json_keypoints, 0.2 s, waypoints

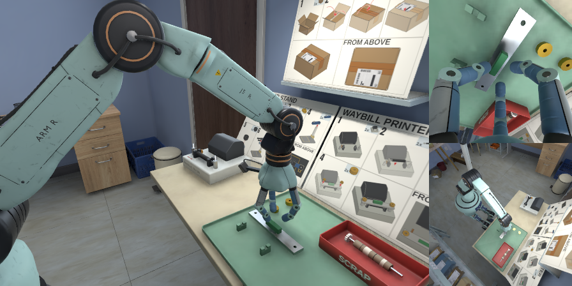R 503 -180 61, 0 0 -100, 98 -21 0, 34, tips 0 -25 146, 21 13 147, -22 12 146. Base. Camera 32 -499 488, 60 70 -37, 75 -67 -5
{"arm": {"points": [503.3, -180.5, 180.9, 476.7, -174.8, 60.9, 529.6, -186.1, 60.8], "thumb": [0.0, -25.0, 146.1], "index": [21.3, 12.8, 146.9], "middle": [-21.9, 12.4, 146.3]}, "base": [0.0, 0.0, 0.000]}

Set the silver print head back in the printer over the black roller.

{"arm": {"points": [502.7, -181.0, 170.5, 475.7, -175.1, 50.6, 528.5, -186.7, 50.3], "thumb": [0.0, -24.9, 146.0], "index": [21.1, 12.9, 146.9], "middle": [-21.8, 12.5, 146.3]}}
